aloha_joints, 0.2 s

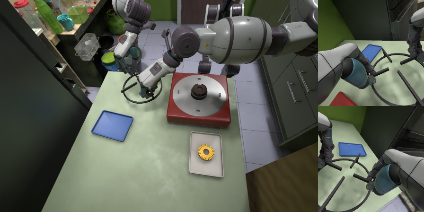R joints 18 75 21 130 -137 84 -99, 608 -517 92, 17 8 -98, 69 -72 6, 1, tips 21 45 153, 29 66 155, 5 67 154. L joints 116 -2 -82 80 62 -57 42, 724 -403 94, -9 -17 -98, -70 72 -6, 1, tips 21 -46 154, 30 -66 156, 6 -67 154. Torso joints 291. Camera 1120 -257 602, -53 -16 -84, -15 98 -9
[2.019, -0.031, -1.431, 1.389, 1.080, -1.002, 0.726, 0.00, 0.021, -0.046, 0.154, 0.030, -0.066, 0.156, 0.006, -0.067, 0.154, 0.307, 1.306, 0.374, 2.264, -2.398, 1.465, -1.727, 0.00, 0.021, 0.045, 0.153, 0.029, 0.066, 0.155, 0.005, 0.067, 0.154, 0.291]

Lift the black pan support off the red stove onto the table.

[2.028, -0.033, -1.506, 1.379, 1.081, -0.929, 0.759, 0.00, 0.023, -0.062, 0.148, 0.029, -0.053, 0.151, 0.006, -0.064, 0.152, 0.274, 1.275, 0.354, 2.255, -2.457, 1.429, -1.729, 0.00, 0.023, 0.061, 0.148, 0.029, 0.054, 0.151, 0.006, 0.063, 0.152, 0.291]
